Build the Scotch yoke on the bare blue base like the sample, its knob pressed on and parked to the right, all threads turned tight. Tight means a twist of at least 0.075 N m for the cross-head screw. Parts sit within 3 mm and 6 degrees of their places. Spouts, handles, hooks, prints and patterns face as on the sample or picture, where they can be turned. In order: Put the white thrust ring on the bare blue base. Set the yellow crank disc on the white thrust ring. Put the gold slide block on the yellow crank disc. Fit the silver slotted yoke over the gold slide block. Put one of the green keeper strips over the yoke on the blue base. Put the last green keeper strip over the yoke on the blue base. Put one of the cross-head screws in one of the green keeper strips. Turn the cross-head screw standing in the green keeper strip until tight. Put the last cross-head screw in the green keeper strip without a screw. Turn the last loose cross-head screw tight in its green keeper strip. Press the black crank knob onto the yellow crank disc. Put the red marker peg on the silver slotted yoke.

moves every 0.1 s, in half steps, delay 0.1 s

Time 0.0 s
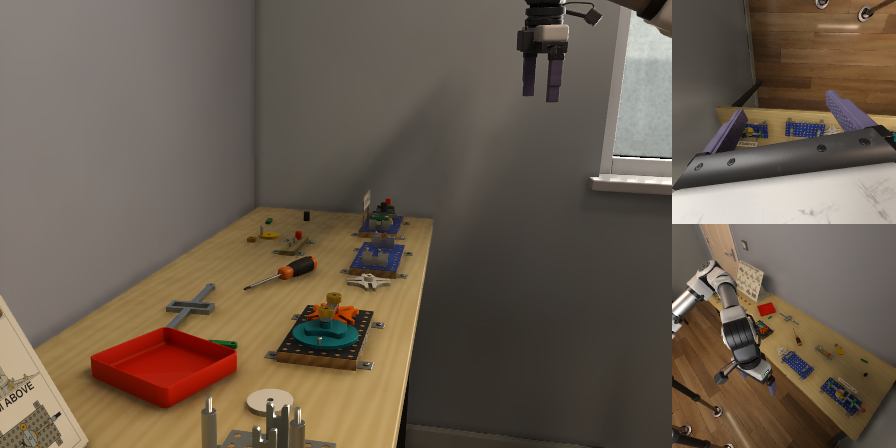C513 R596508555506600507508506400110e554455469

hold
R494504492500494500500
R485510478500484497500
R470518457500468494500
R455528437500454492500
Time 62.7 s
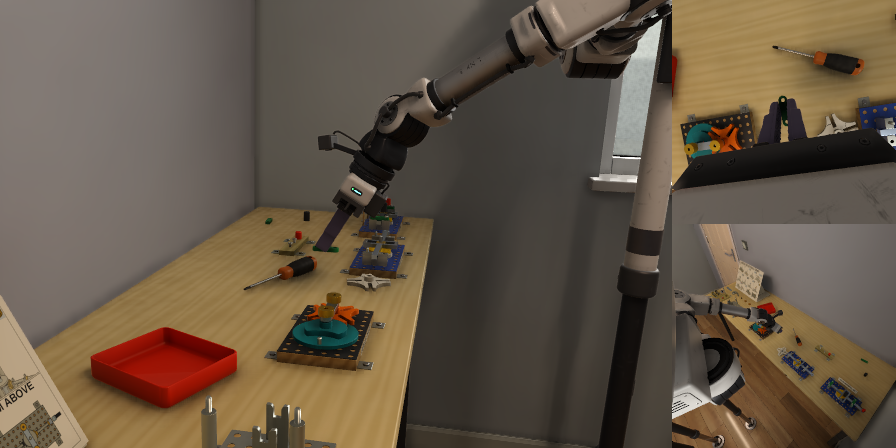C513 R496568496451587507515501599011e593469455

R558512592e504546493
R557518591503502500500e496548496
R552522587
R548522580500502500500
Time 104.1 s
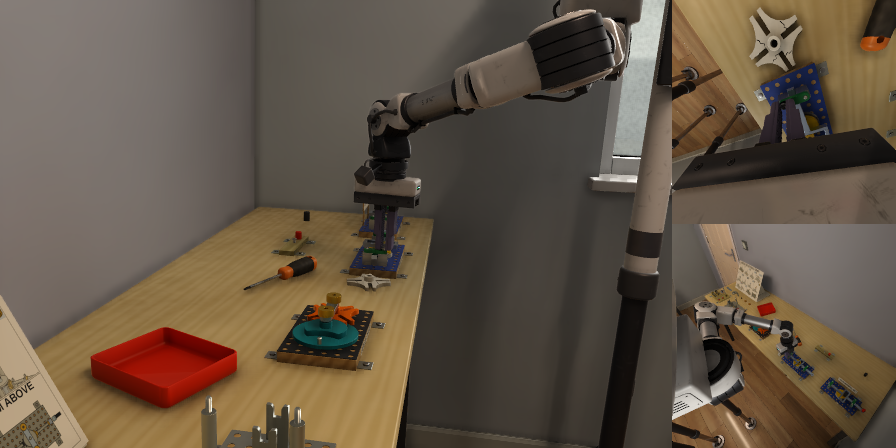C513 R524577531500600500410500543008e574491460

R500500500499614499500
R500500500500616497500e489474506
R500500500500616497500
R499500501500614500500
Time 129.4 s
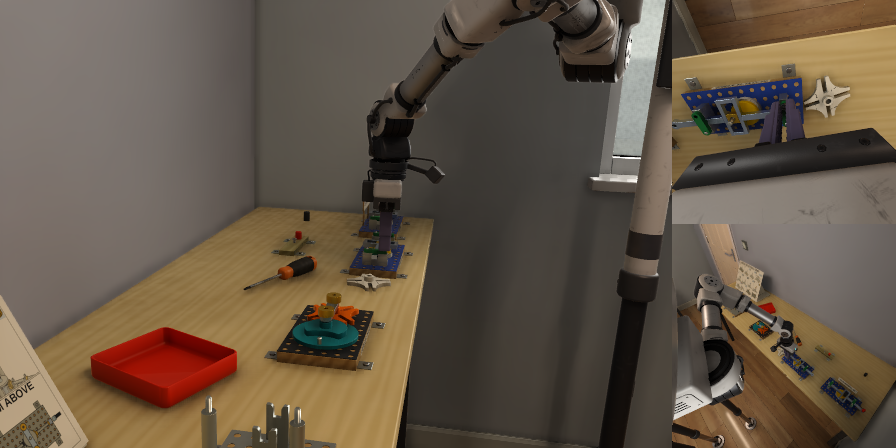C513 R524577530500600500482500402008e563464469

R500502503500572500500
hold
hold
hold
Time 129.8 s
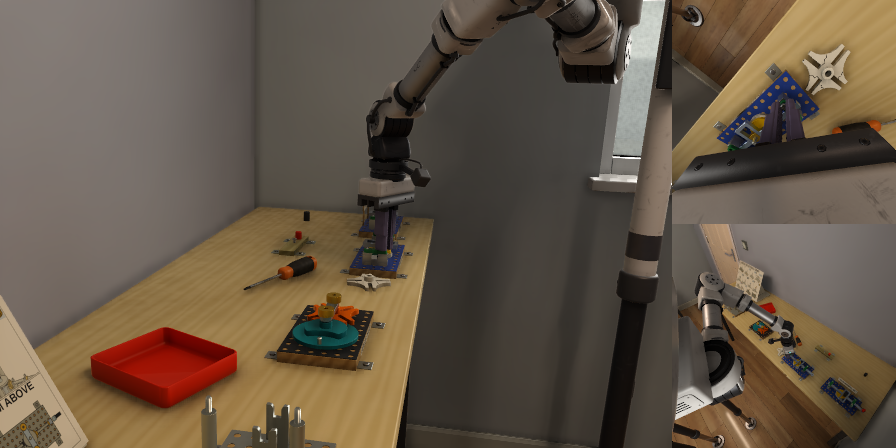C513 R524577530500600499435499424008e562462471

R500502503501502499517
hold
hold
hold
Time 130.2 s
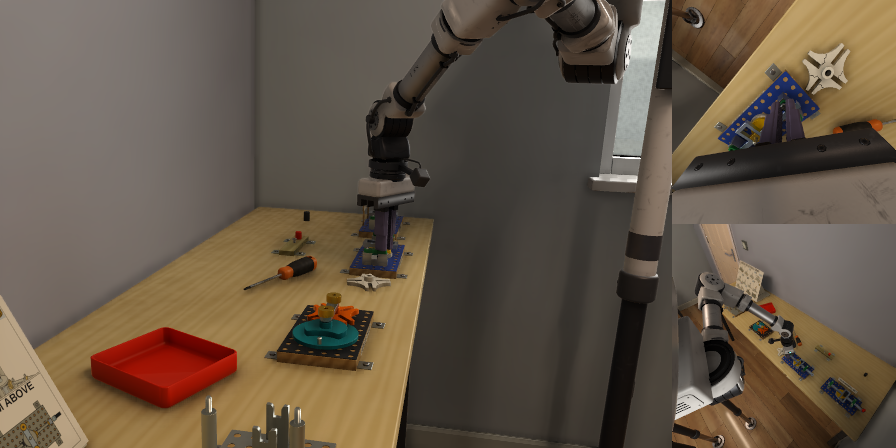C513 R524577530500600499435500424008e562462471

hold
R500500500
hold
hold
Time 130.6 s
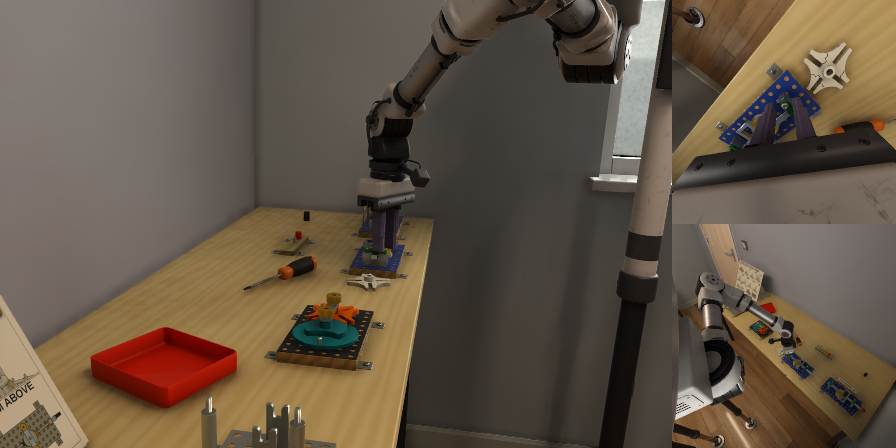C513 R524578531500600500435500424024e562463471

hold
R496488504500488500500e508514489
R492476509500472497500e511524483
R482476519500442494500e493522499
R472486529497416492500e471516516
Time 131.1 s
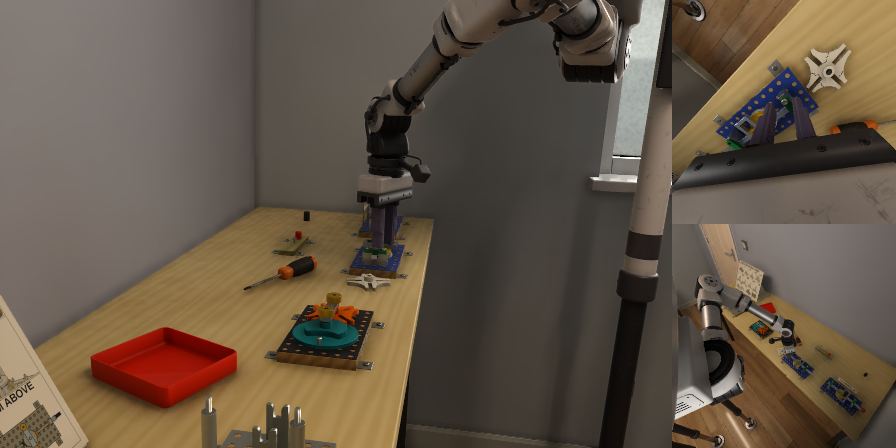C513 R523575532501600500442501419024e564465469

R465492536498404490500
R465492536498402490500
R465492536501400490500
R465496539503400491500
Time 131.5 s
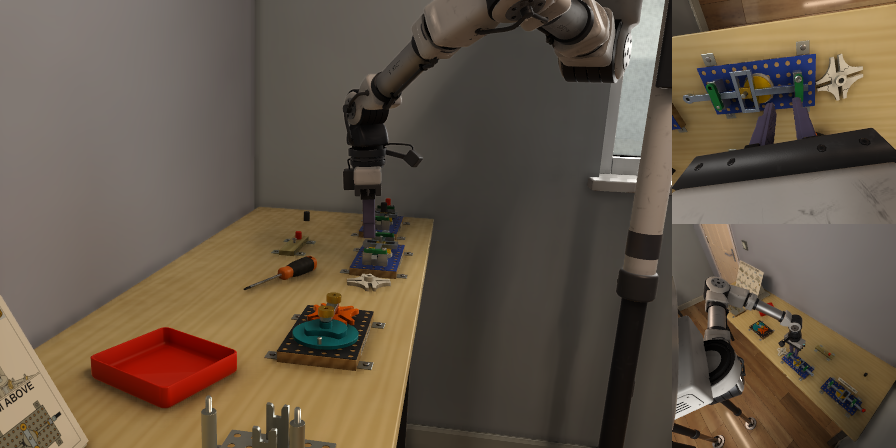C513 R517573538508600501503501400024e557468473

R462498539506400491500
R462500539507400493500
R462502539508400494500
R462502539510400496500
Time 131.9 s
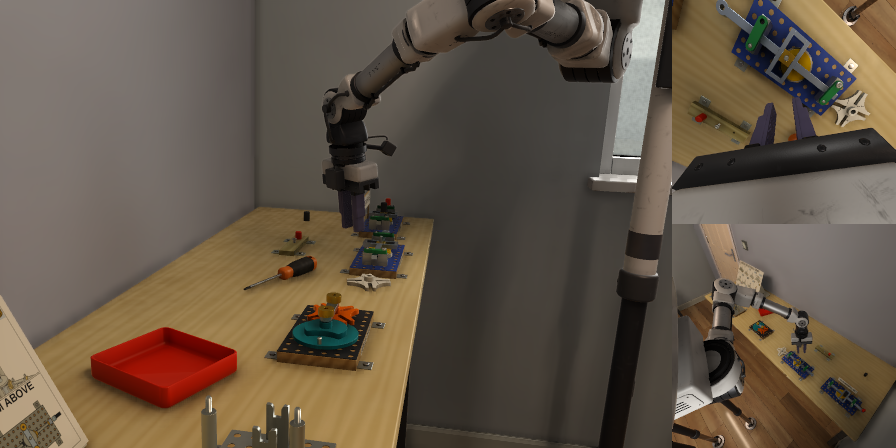C513 R509572546510599511569501427024e552471476

R460502536510400496500
R458504537510400498500
R455506538510400501500
R457506536511400503500
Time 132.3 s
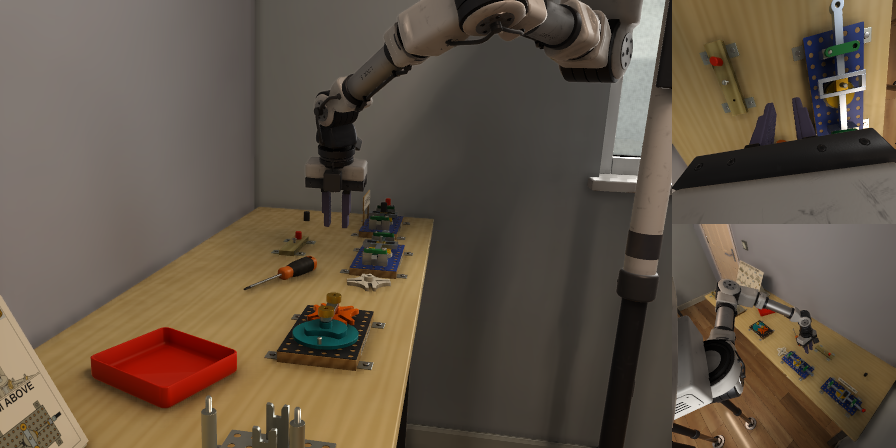C513 R501573554501597522600501491024e550472478

R458506532511404505500
R459508530510406507500e482506519
R459510530507408507500e489566497
R458512529507404507500e490600493
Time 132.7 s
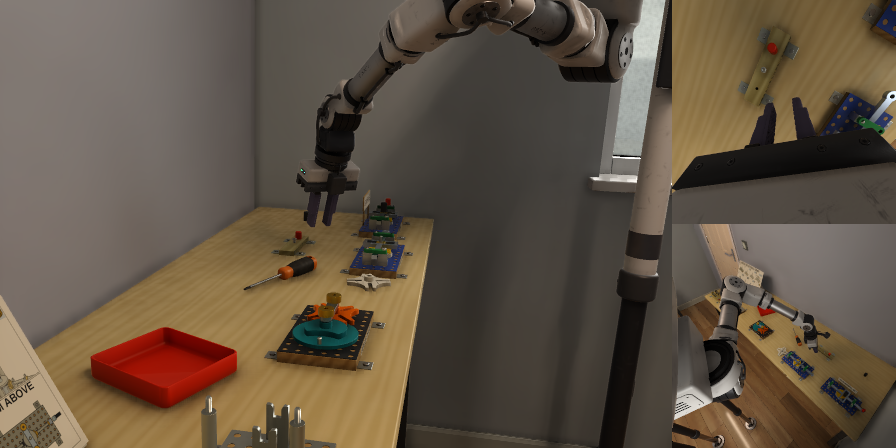C513 R493574561484596524587502550024e546470483

R457512525507400510500e479592516
R458514526504400513500
R462514525503408511500
R466512520504420510500
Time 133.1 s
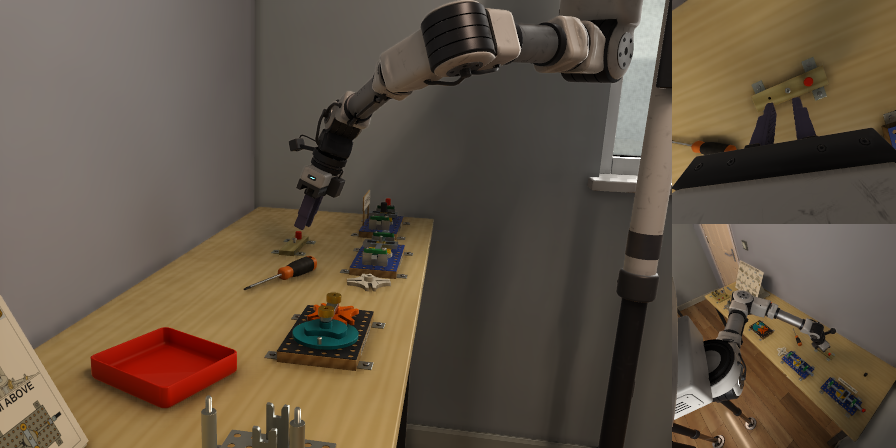C513 R483577567465593509527501596024e541488486

R480508512502448507500
R493504504500478503500
hold
R500500500
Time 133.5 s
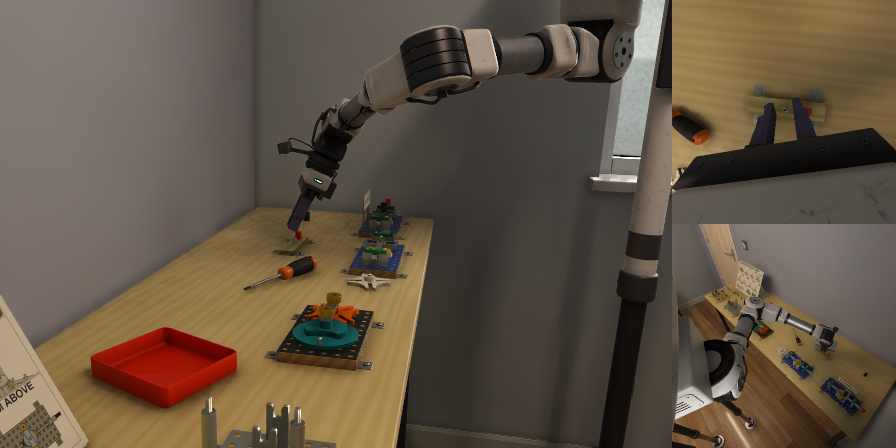C513 R479579570460591495488500599024e536495494

R500500500500500500500
hold
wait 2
R501512499
R501524499
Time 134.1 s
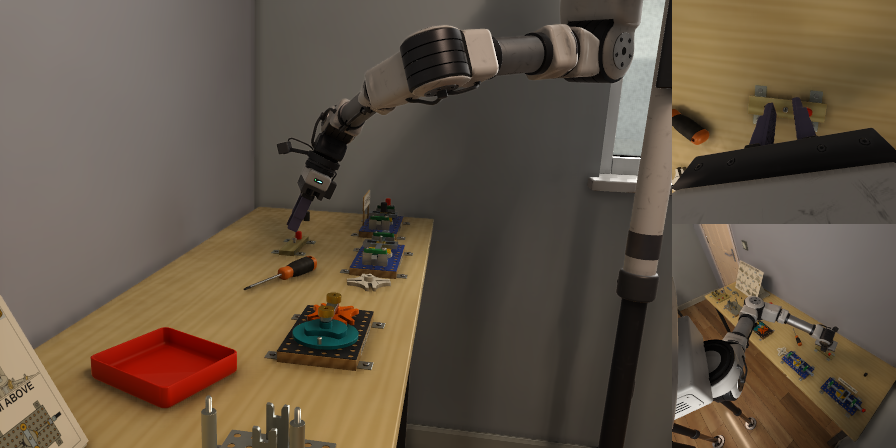C513 R479579570460591495487500599024e536495494

R501528499
R500524500
R499514499
hold
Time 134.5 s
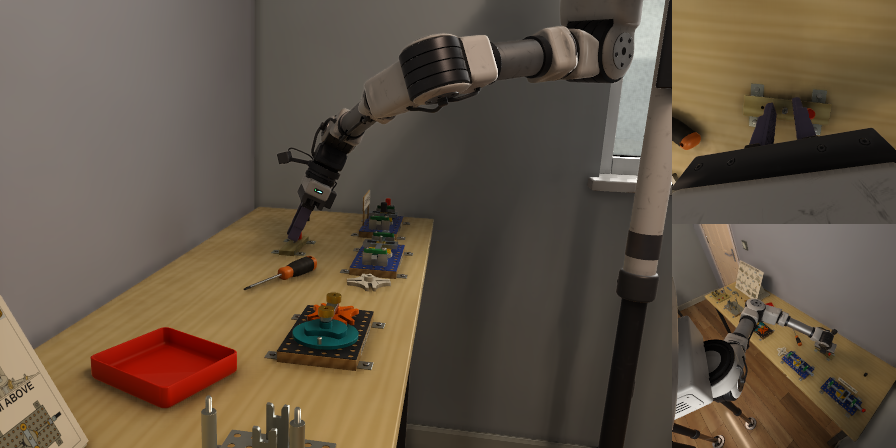C513 R479584570460591495487500599024e536497495

hold
hold
hold
hold
hold
R500500500500500500476
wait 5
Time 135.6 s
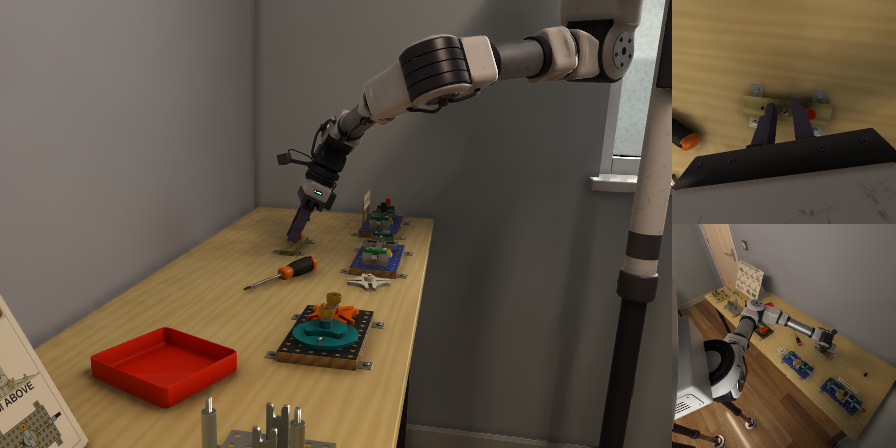C513 R479584570460591495487500599015e536498495

hold
hold
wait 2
R500484500
R504466499
